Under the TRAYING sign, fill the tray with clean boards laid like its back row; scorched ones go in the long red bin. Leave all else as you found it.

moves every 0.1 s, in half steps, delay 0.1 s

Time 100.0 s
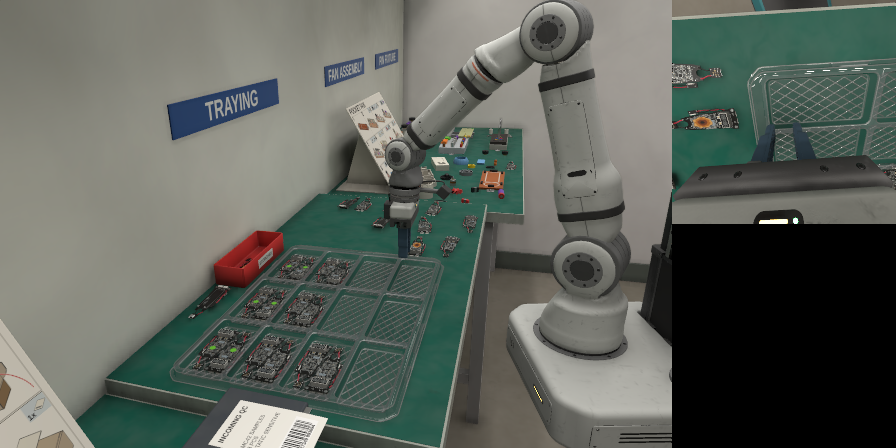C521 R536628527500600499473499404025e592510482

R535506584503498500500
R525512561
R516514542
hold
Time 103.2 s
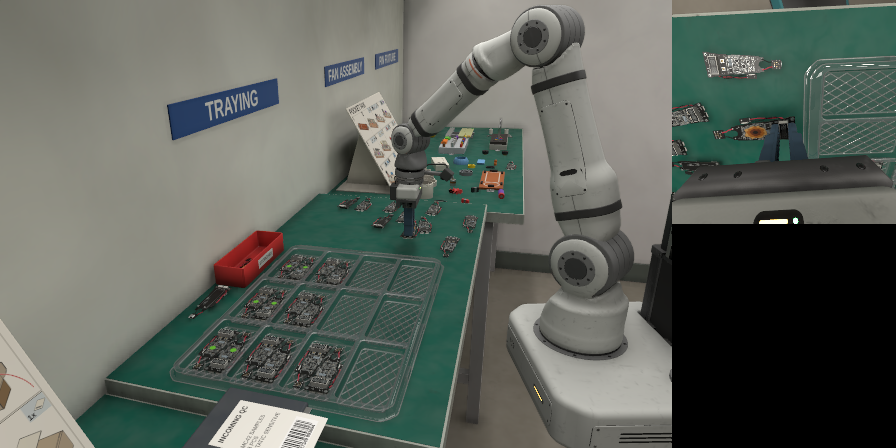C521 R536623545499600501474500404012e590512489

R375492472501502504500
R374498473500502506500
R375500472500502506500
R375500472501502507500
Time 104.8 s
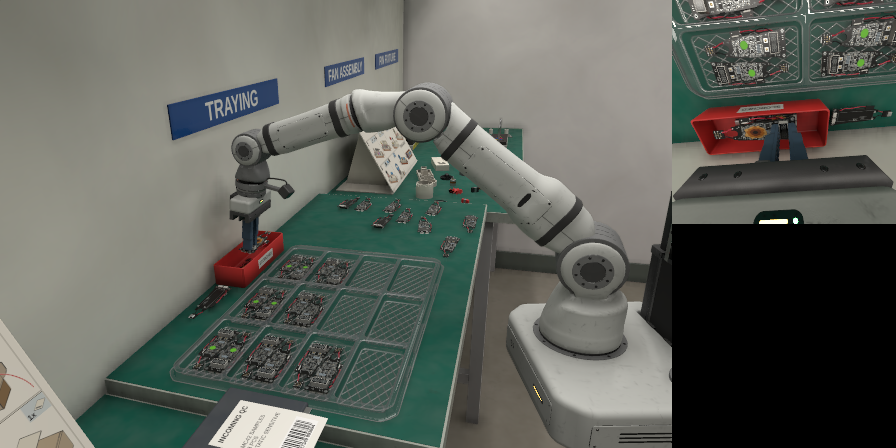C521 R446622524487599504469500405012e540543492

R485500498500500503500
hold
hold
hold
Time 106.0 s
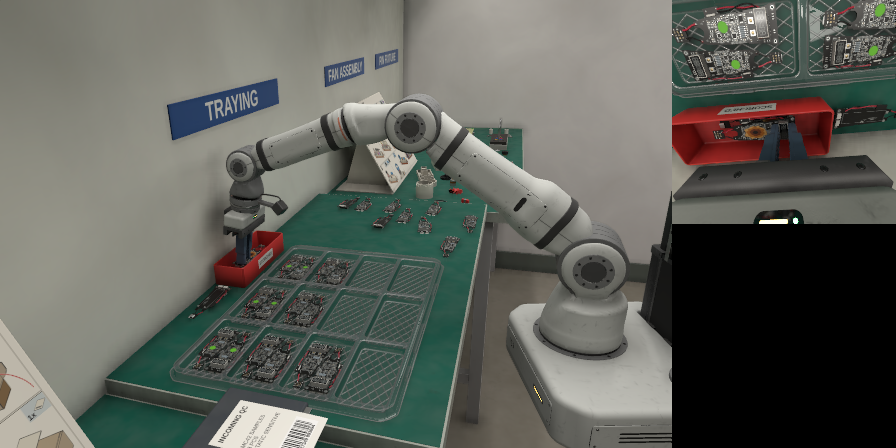C521 R442631524486599504469500405012e536548492

R500508500
hold
hold
R500500500500500500513
hold
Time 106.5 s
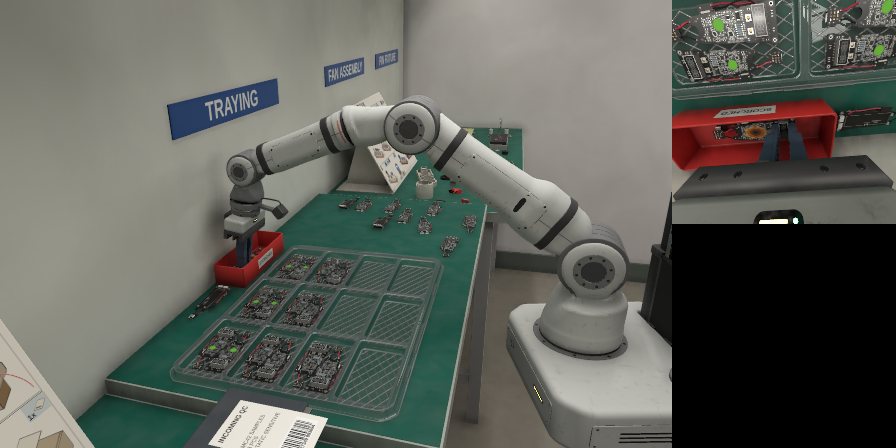C521 R442632524486599504469500405012e536549492

hold
hold
R503496500
R501482501
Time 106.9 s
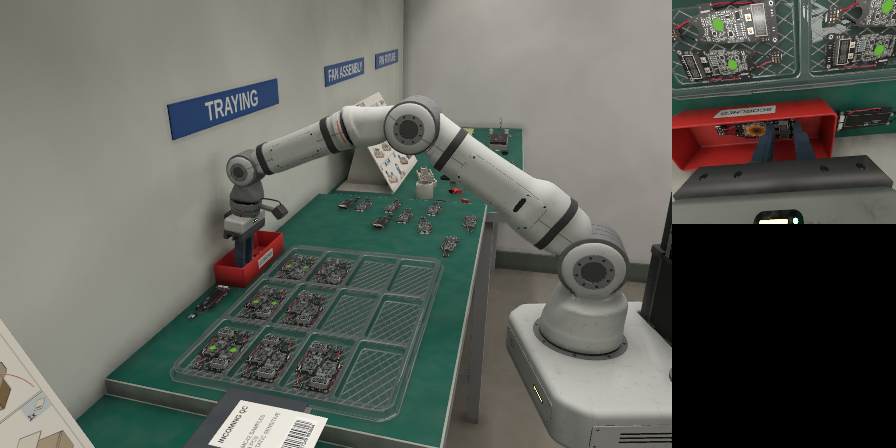C521 R442632524486599504469500405025e536548492

R504466502
R518458508
R539462519500502500500
R572478538501516499500
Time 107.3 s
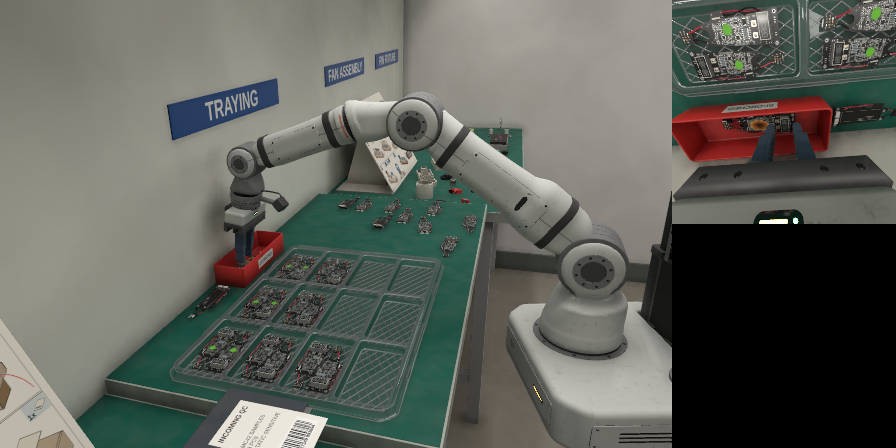C521 R444627524486599504469500405025e538546492

R596490553500532497500
R612498558497552497500
R612498558497566497500
R612500558499578496500
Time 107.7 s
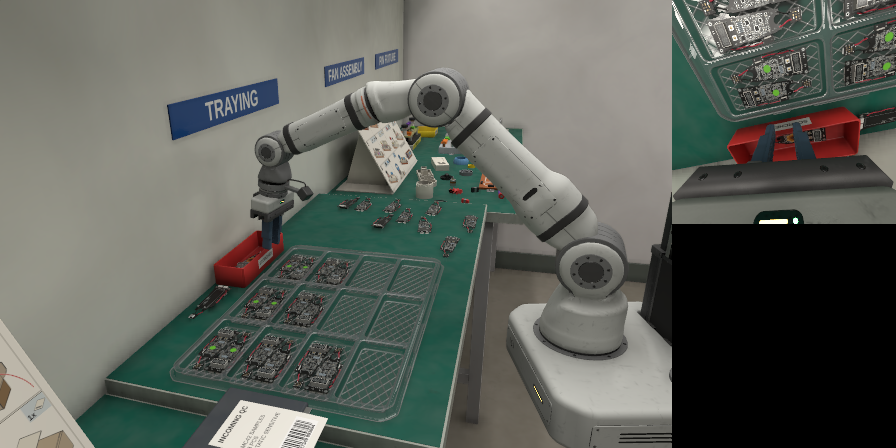C521 R461624534488599506451500413025e549535494

R612500558499586496500
R612500558496590496500
R612498558496590496500
R610498557496590498500
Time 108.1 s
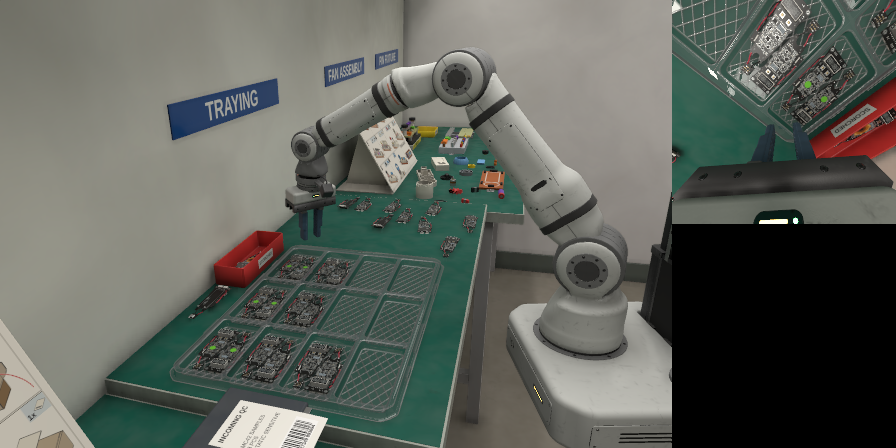C521 R483624545495599510411500454025e560528497

R610500557496590498500
R612500558496590498500
R610500560496590498500
R612500558497590500500
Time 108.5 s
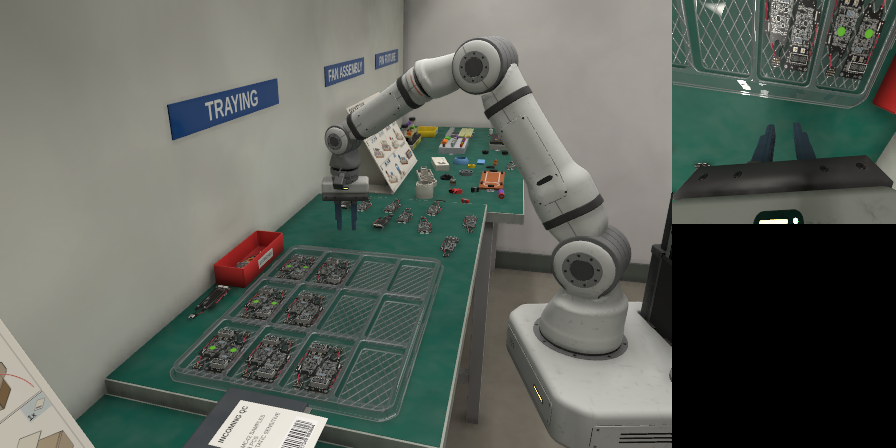C521 R506624557501600507401500515025e570523501

R610498557496590501500
R610498557497590503500
R610500557497590503500
R610504560499590501500
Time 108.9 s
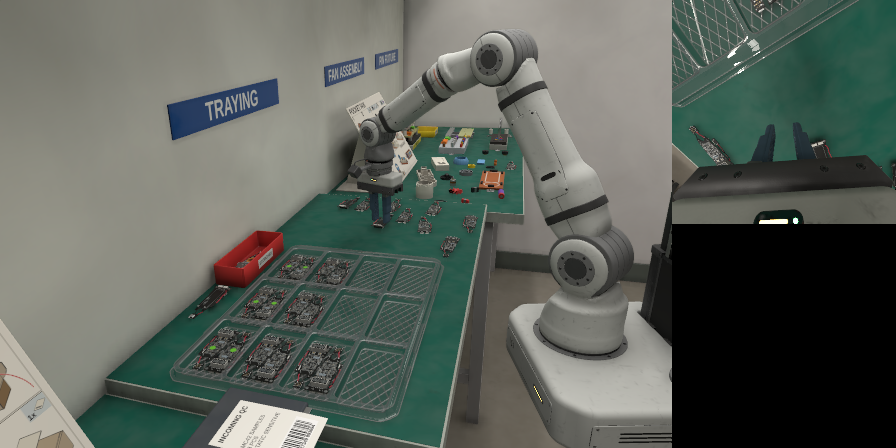C521 R531624570503600502435500576025e582520506

R606508558499588501500
R592514549500580503500
R574522538500570503500
R548528524501552501500
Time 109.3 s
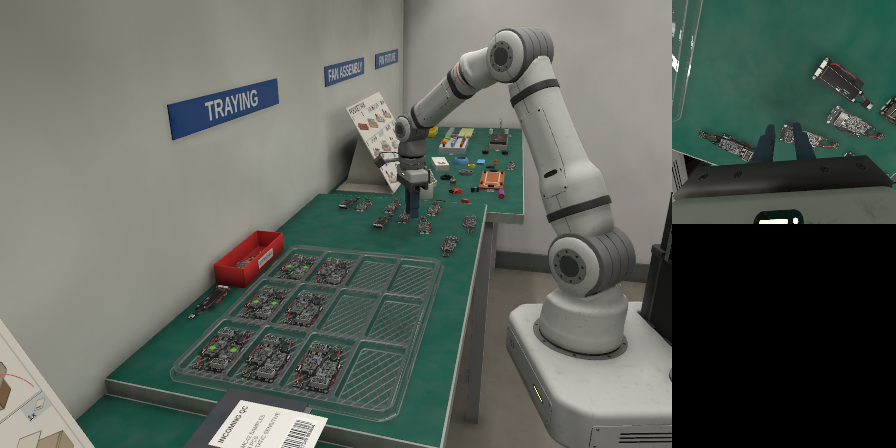C521 R549626580501600500483500599025e588520510

R526530514501536501500
R510520505500520500500
hold
hold
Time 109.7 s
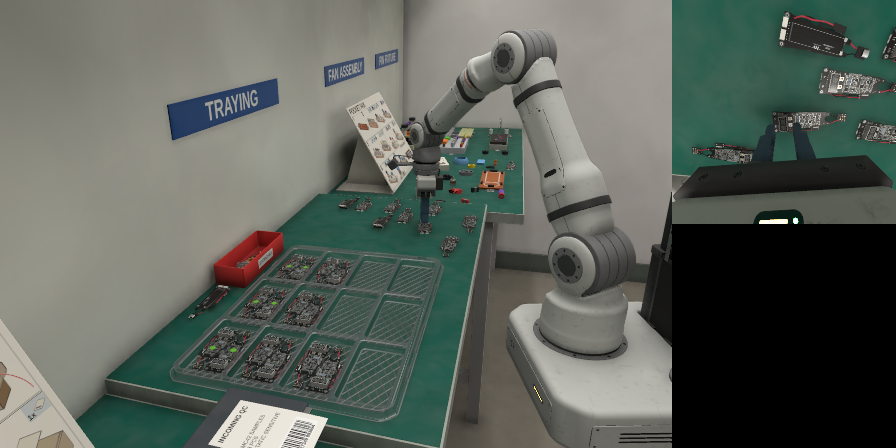C521 R556631584500600500511500599025e590522513

hold
hold
R499512501
R499524501
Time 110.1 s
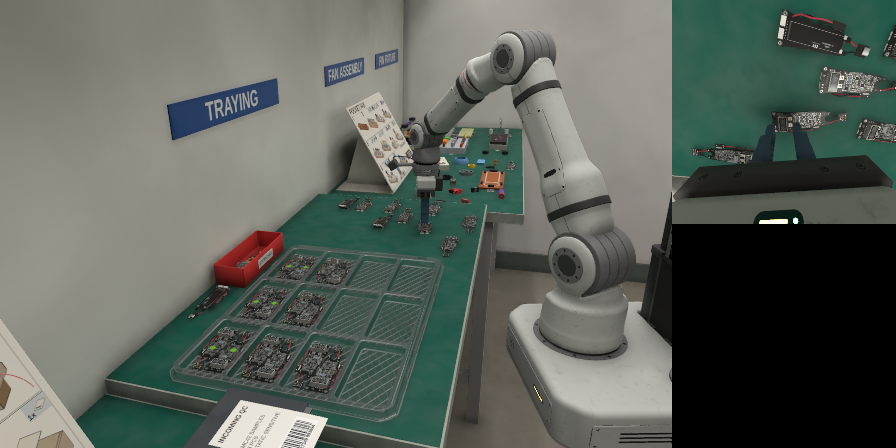C521 R556631584500600500512500599025e590522513

R500530500
R500524500
hold
R500506500
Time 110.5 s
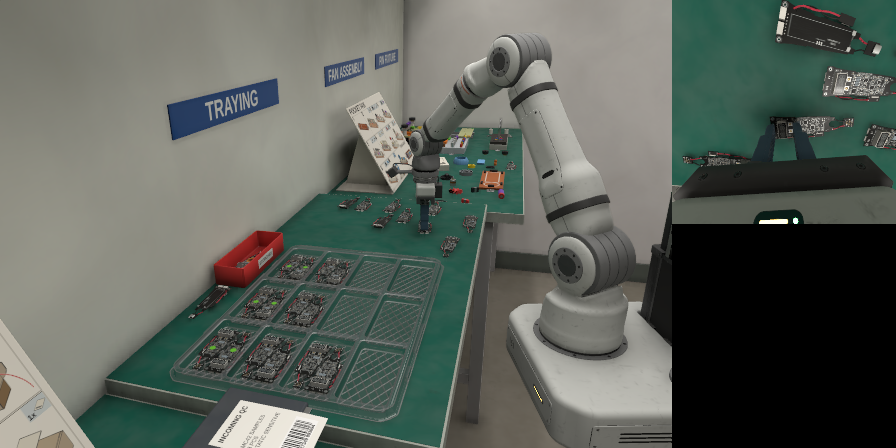C521 R556636584500600500512500599025e589523516

R500500500
hold
hold
R500500500500500500484
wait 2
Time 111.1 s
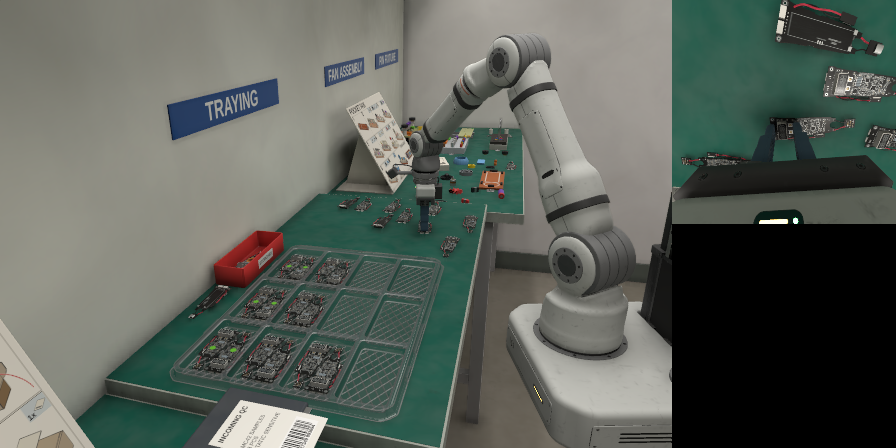C521 R556637584500600500512500599024e589524516

hold
hold
hold
R500488500500500500497
R500470500501498501497
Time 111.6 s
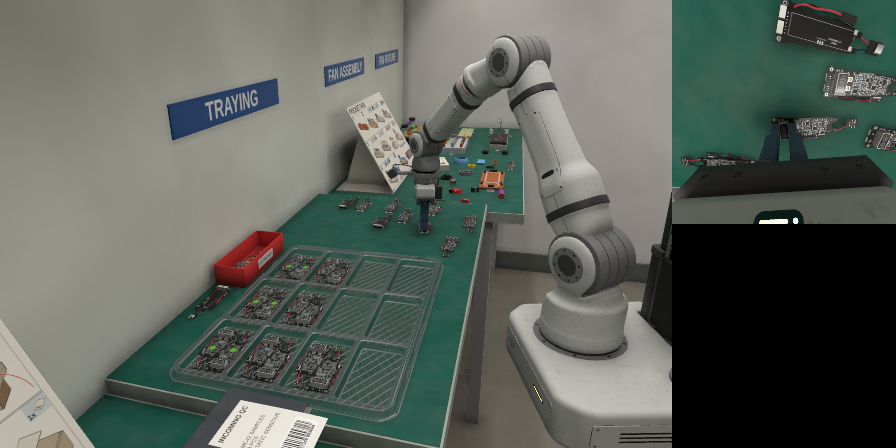C521 R556636584500600499512501599012e589523516

R492458485501490501497
R481460461500476500505
R464474433499458499500
R451486412500442500500
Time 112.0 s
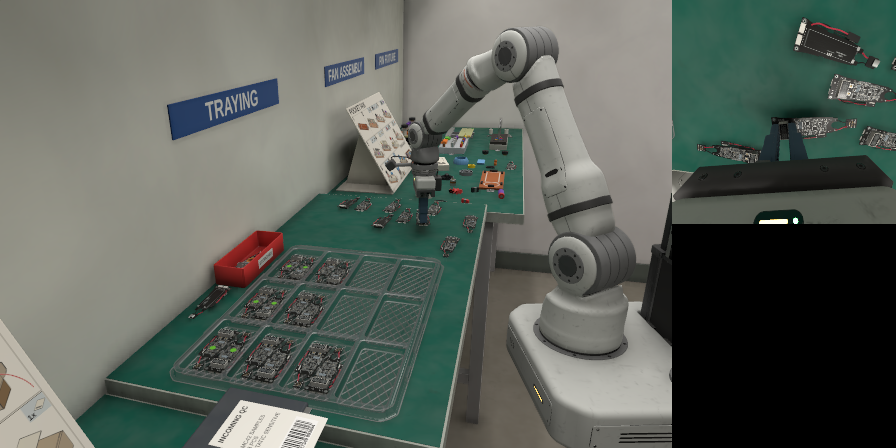C521 R554629579500600500501500600012e590520511

R446496401500428500500
R443498398500418500500
R446500398499412501500
R445500399499410501500
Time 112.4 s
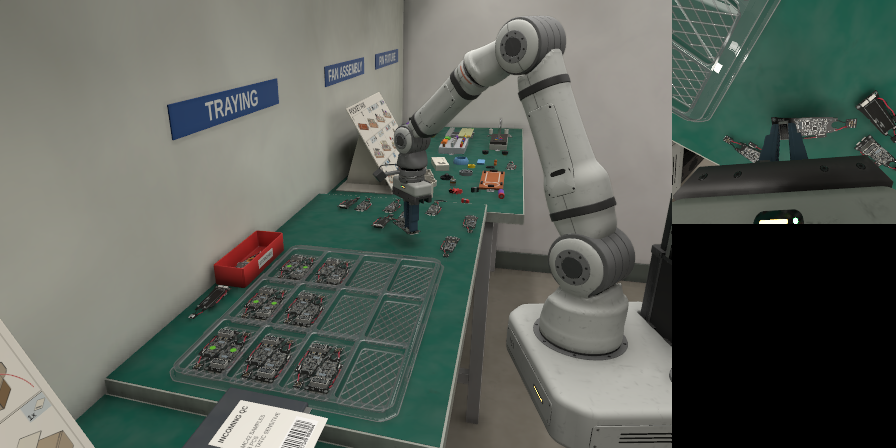C521 R543628559500600501451499587012e588516500

R446500398499410501500
R443500398499410499500
R443500398497410500500
R445500399497410500500
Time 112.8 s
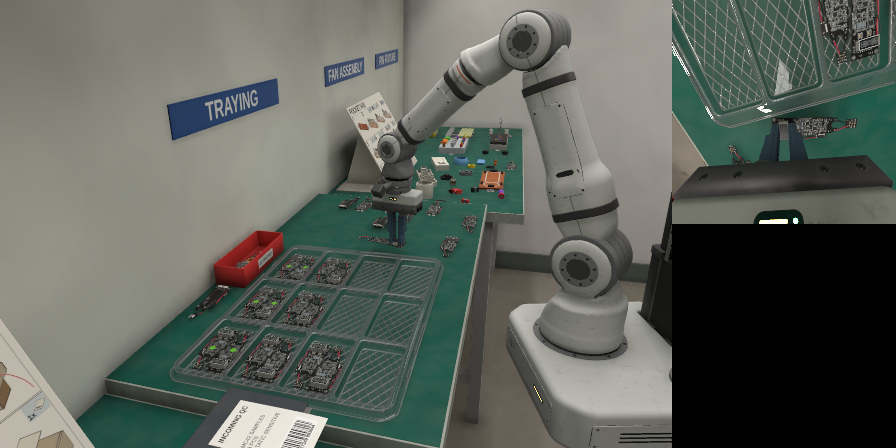C521 R530628536501600501406500534012e586513488

R445500399499410501500
R446500398499412501500
R445500396499412501500
R443500398499410501500
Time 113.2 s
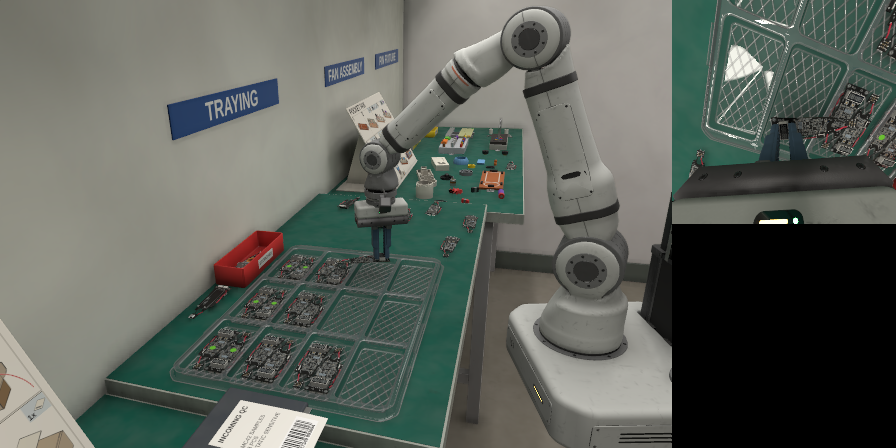C521 R520628518500600501402500480012e585512483

R443500398499410501500
R445500399497410500500
R447500405499416499500
R452502417500426500500
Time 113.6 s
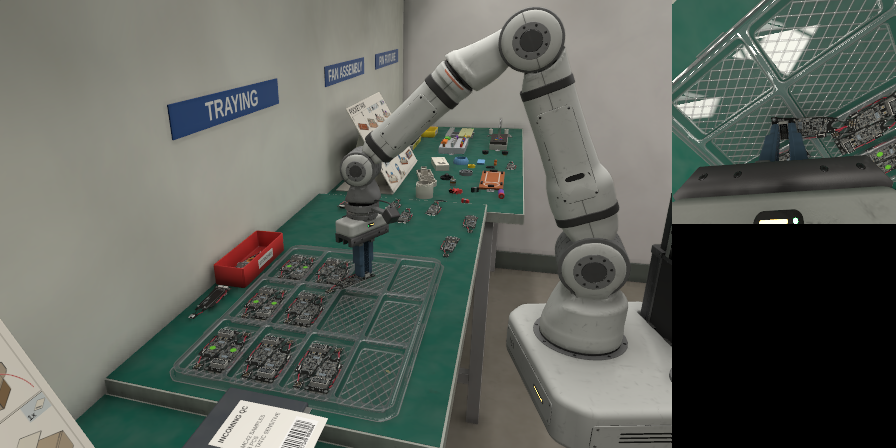C521 R508628495501600500438501422012e579513475

R462504434499440501500
R473504452499454501500
R483502472499472501500
R491500487500488500500
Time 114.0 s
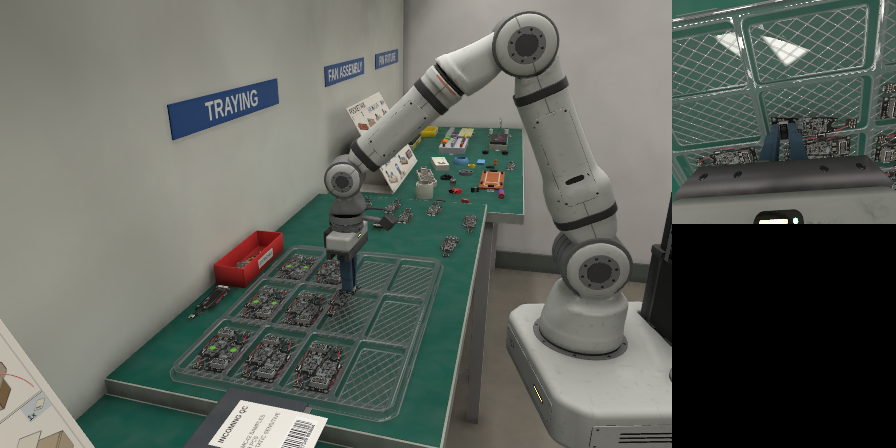C521 R502629485500600501466501406012e576514472

hold
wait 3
R501500501
hold
R501500501
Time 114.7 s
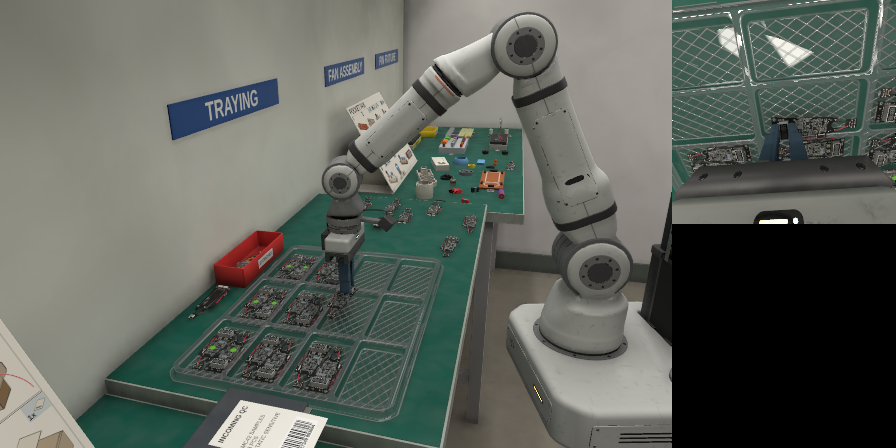C521 R502629484500600501469501405012e575514472

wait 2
R503508503500498500500
R504516504
R504522504
R501522501
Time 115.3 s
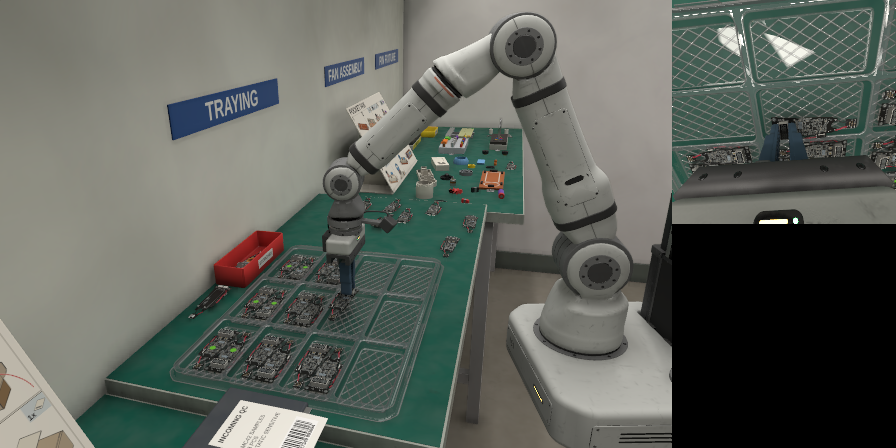C521 R502631485500600501470501405012e574514472

R500522500
R500520500
R501512499
hold
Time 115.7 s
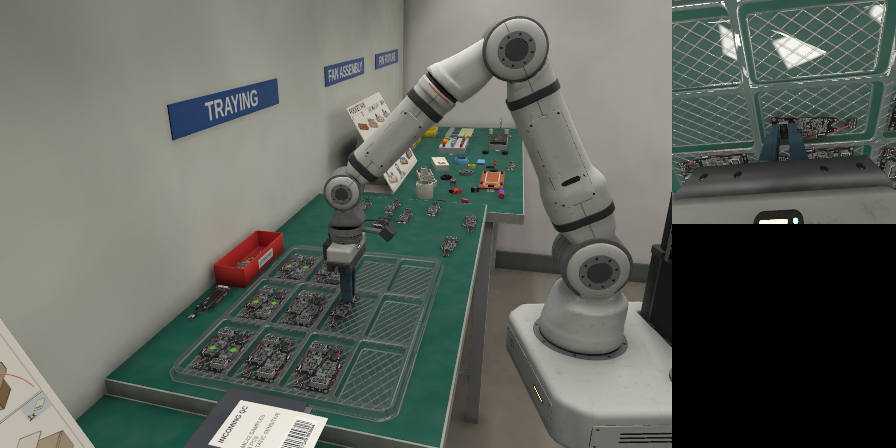C521 R502635485500600501470501405012e572516473

hold
hold
hold
R500500500500500500513
hold
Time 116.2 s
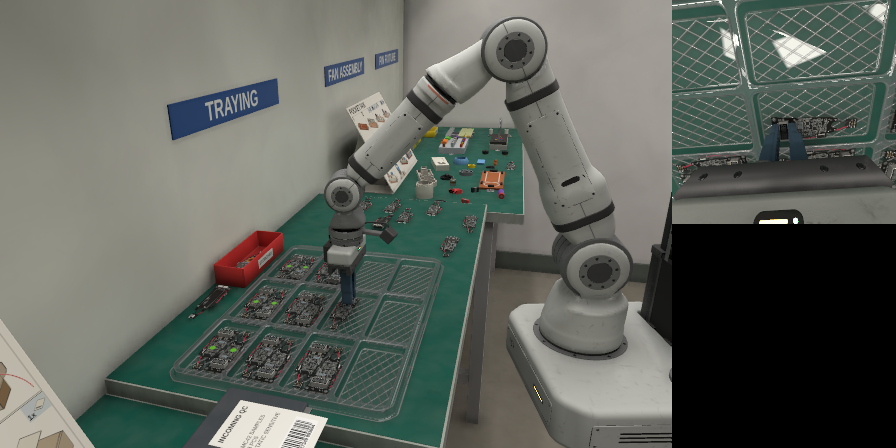C521 R503636485500600501470501405012e572516473

hold
hold
hold
hold
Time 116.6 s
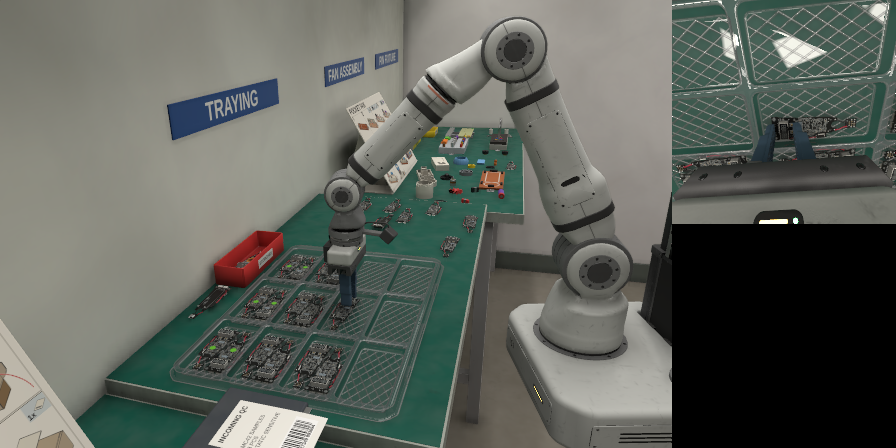C521 R502636485500600501470501405025e572516473

R500490503
R501474504
R502464520499500501500
R505464547
R506474581
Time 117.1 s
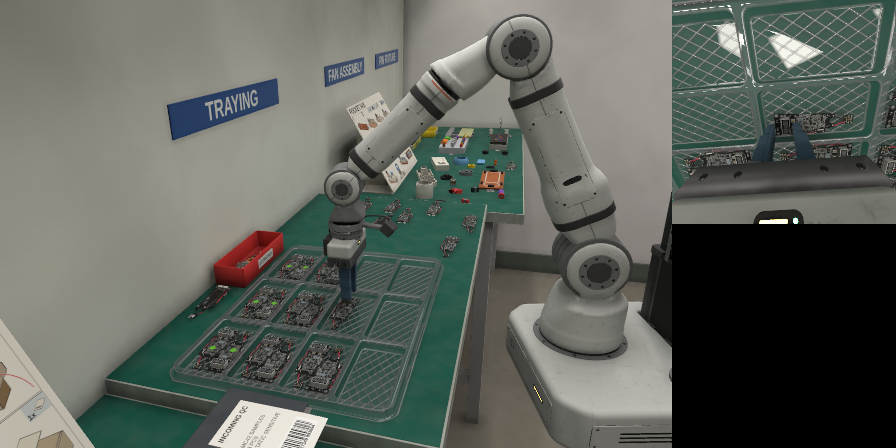C521 R503632486500600500470500405025e574515473

R508488608501500501500
R510498622501498504500
R512500627
R512498627501500504500
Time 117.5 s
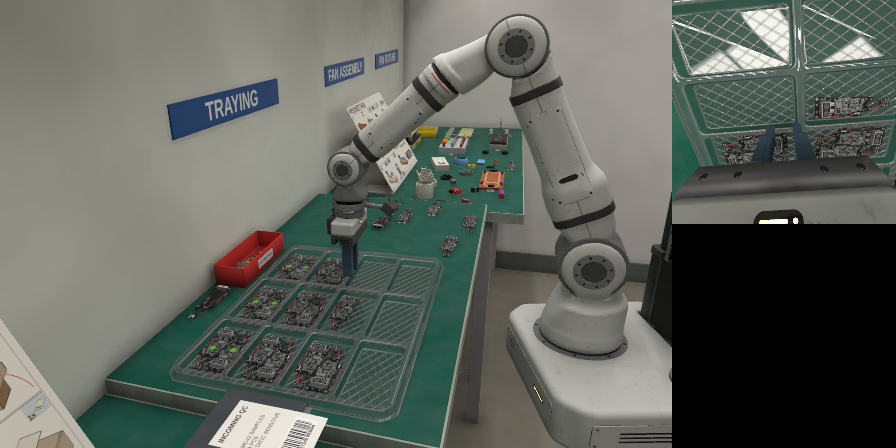C521 R504629506498600500470500405025e576515480

R512500627503500503500
R510500628504500504500
R510500628
R512500627503500503500
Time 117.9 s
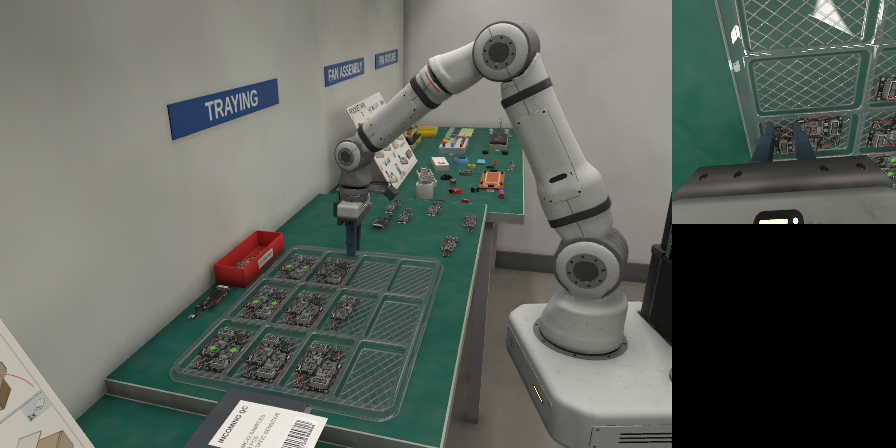C521 R506628532496600501470499404025e574518490

R512500627501498504500
R510500628503498506500
R510500628
R510500628503500503500
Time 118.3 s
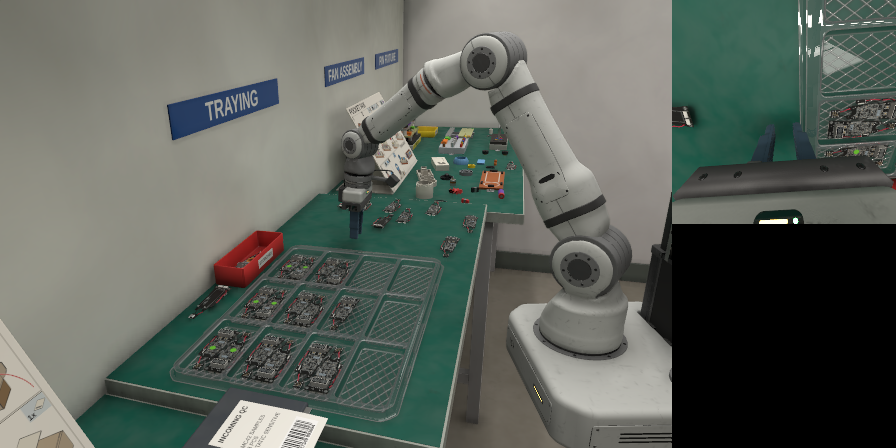C521 R509628557493600501471499404025e572523502

R512500627503500503500
R512500627503500506500
R510500625503500506500
R510500628
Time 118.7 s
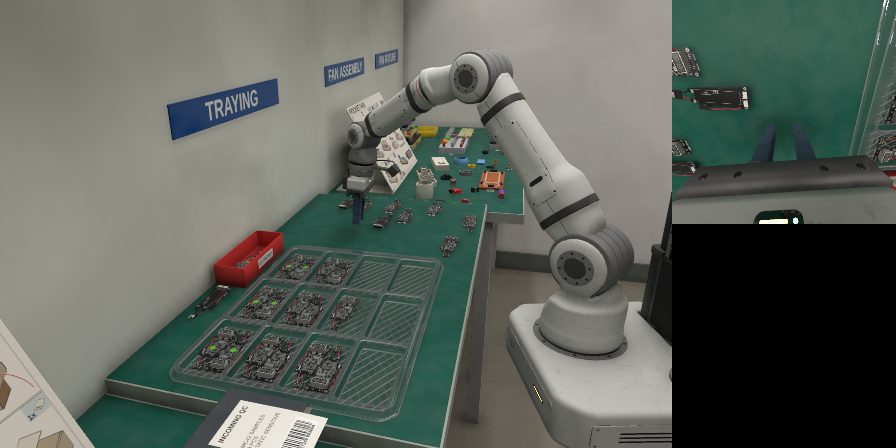C521 R511628586490599502472499404025e571534520

R510500628503500503500
R510502625504500504500
R512502624503500506500
R509502615
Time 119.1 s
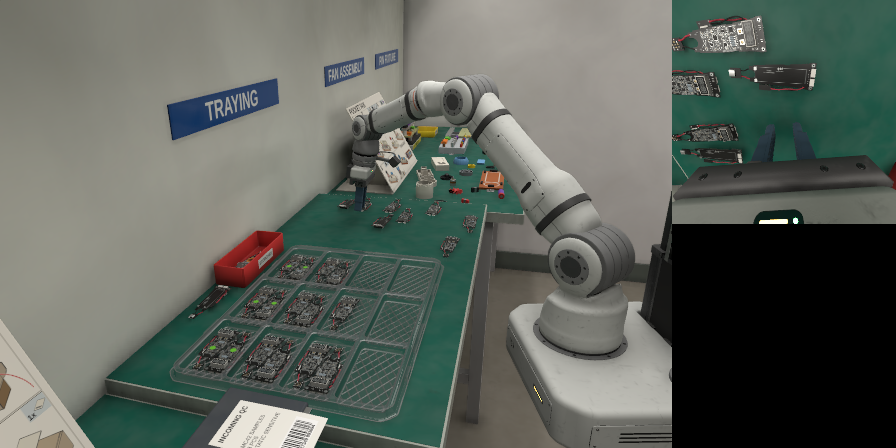C521 R513629609488599503472500404025e570545532

R507504601503498503500
R504506577503498503500
R504508553
R502510533
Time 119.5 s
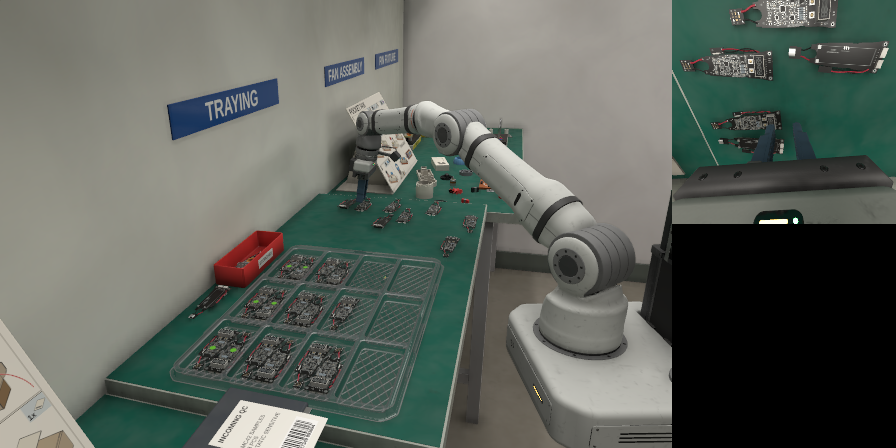C521 R515629629486599504473500404025e569566546

hold
hold
hold
hold
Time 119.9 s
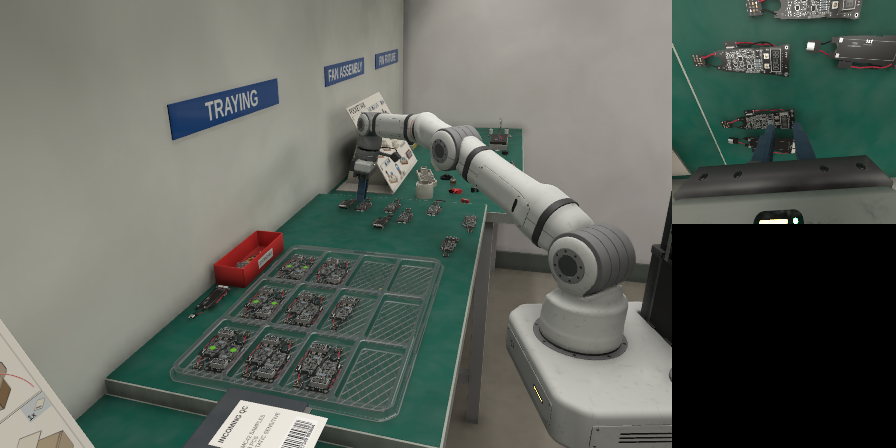C521 R515631633485599504472500404025e568573549

hold
hold
R501512499
R501524499
R503528500
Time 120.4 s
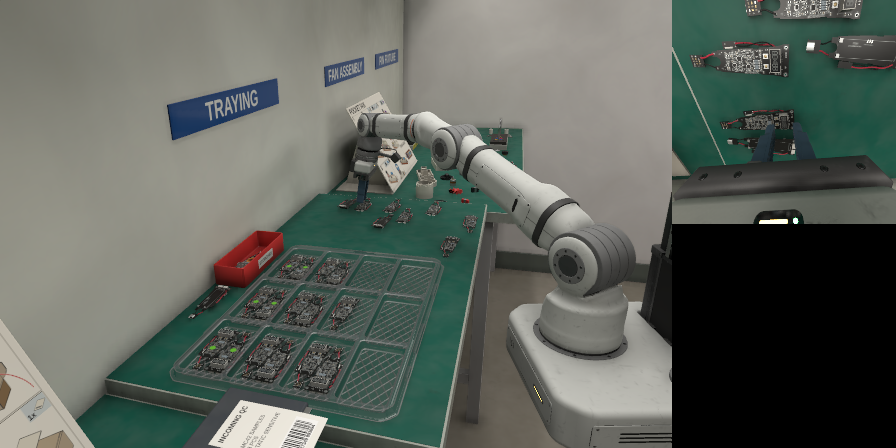C521 R515632633485599504472500404025e568573549

R503524500
R500514500
hold
hold
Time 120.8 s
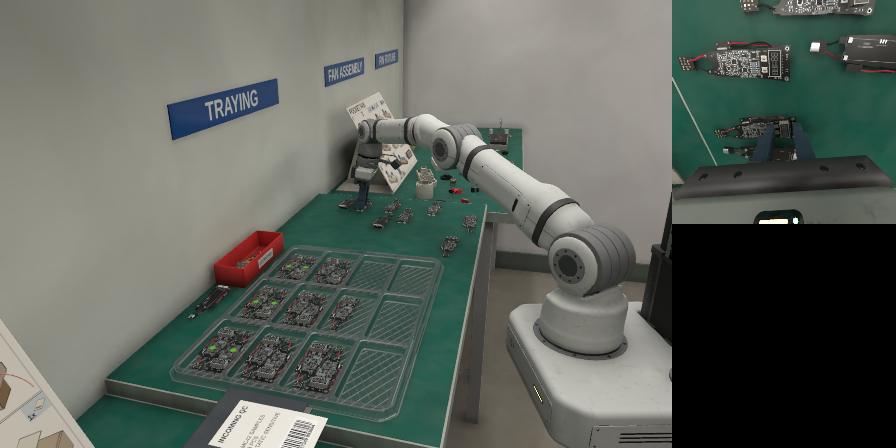C521 R515636633485599504472500404025e568572549

hold
R500500500500500500484
hold
hold
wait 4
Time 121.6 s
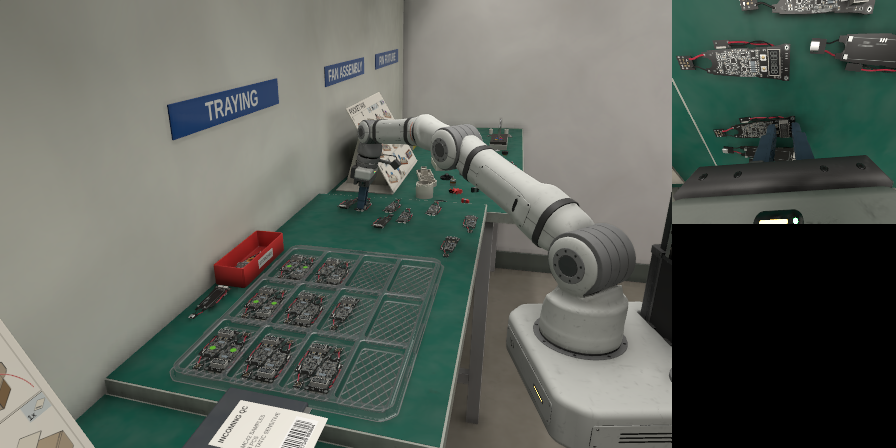C521 R515636633485599504472500404013e568573549

hold
R501496499
R501480499501500501497
R502462496501500501497
R499458472500500500497
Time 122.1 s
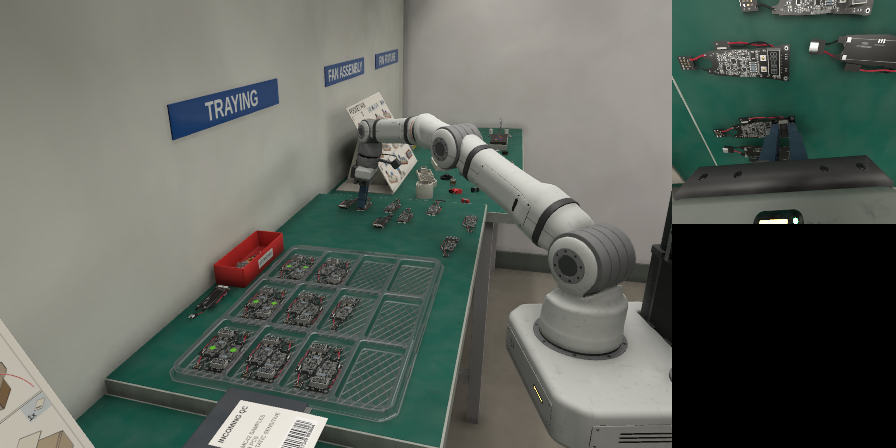C521 R515635633485599504472500404012e569571548

R495468440500500500497
R491480403500500500505
R492490381
R490500366
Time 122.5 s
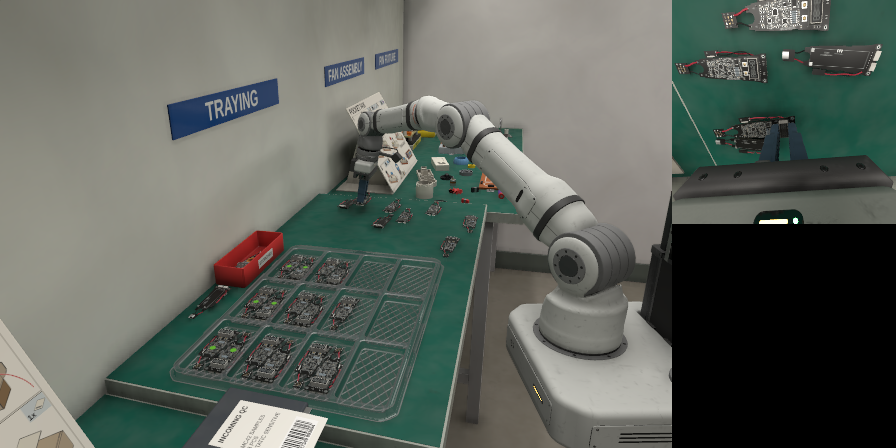C521 R515629622484599505472500404012e570555540

R490502361499502499500
R492502359
R492500359
R492500359
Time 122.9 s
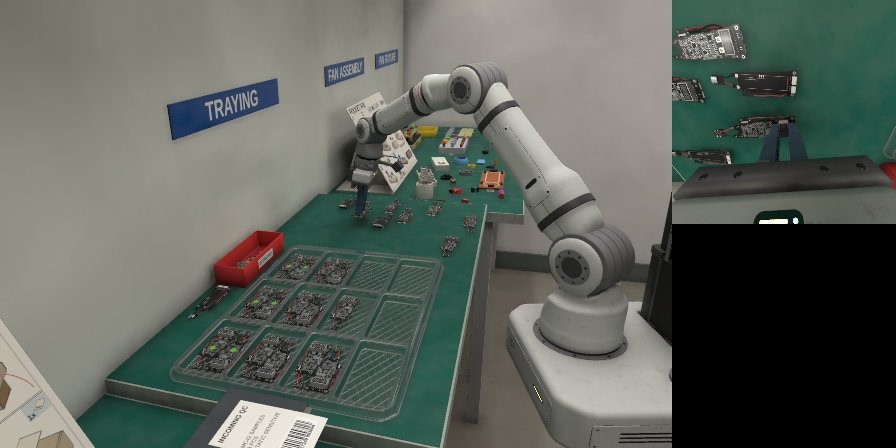C521 R512629592485599506471501404012e573531518

R492500359
R490500361
R490500361
R490500361497502500500
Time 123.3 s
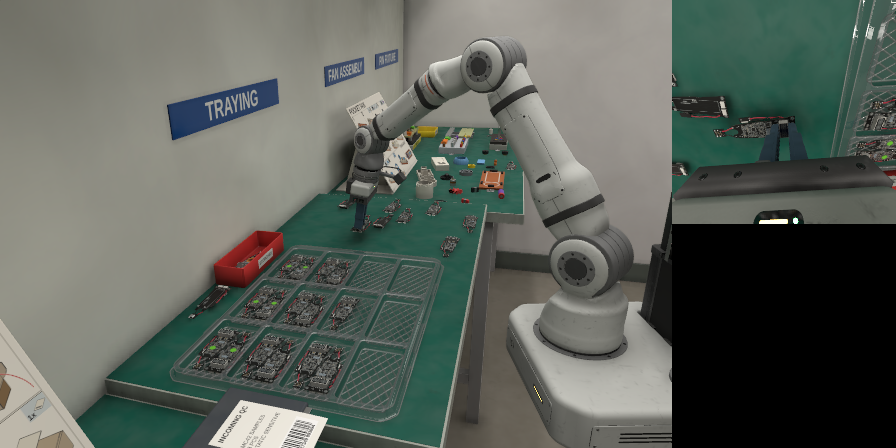C521 R511629567485599505471501404012e575523506

R490502361
R490500361
R490500361
R489500362500500500500
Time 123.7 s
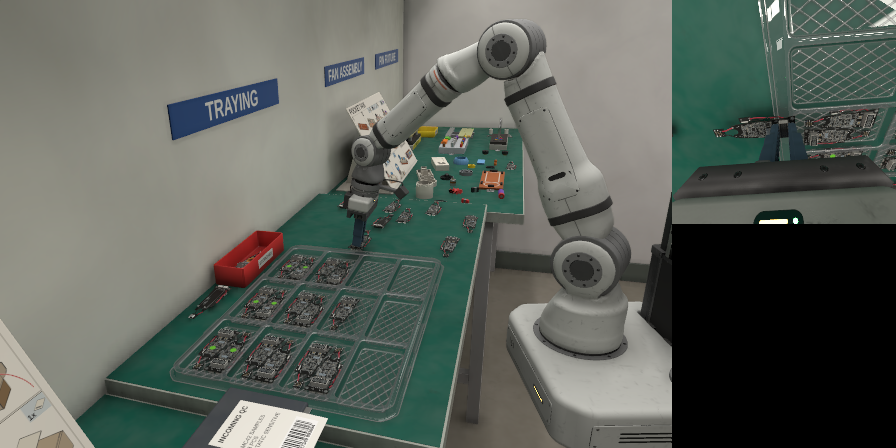C521 R509629539485599505470500404012e578516491

R489500362
R489500362
R490500361499502499500
R489500362
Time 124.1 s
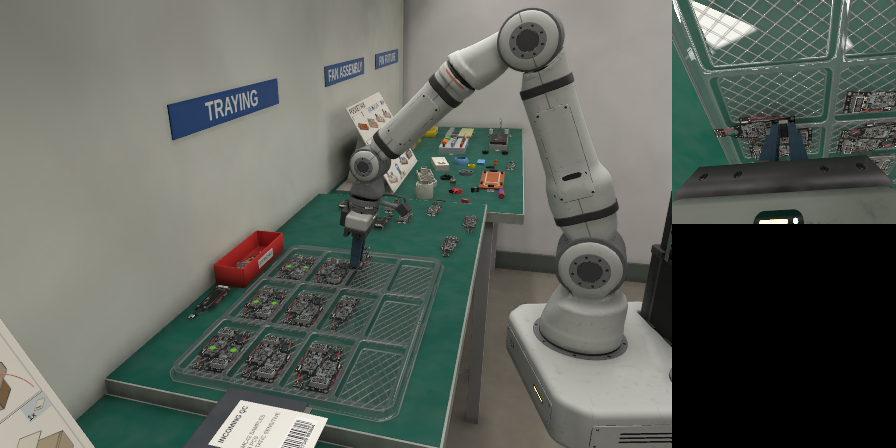C521 R507629510485599505470501405012e582512479

R489500362
R489500368
R490500375
R490500393
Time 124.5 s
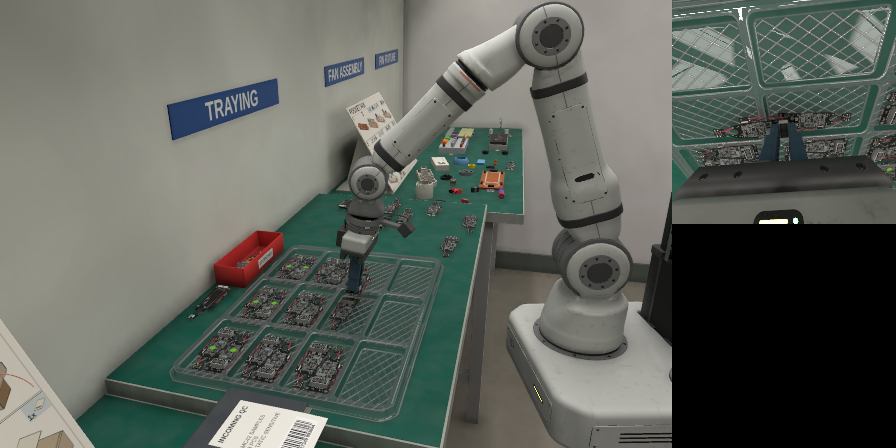C521 R505629483485599506469501405012e584511470

R493500412
R494500436
R495500453
R496500474500502500500
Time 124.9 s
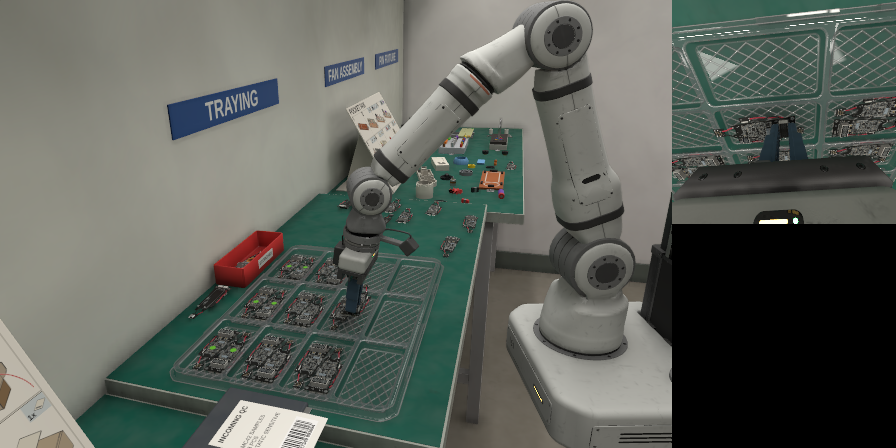C521 R503629463485599505469500405012e583511464

hold
hold
hold
R499512501
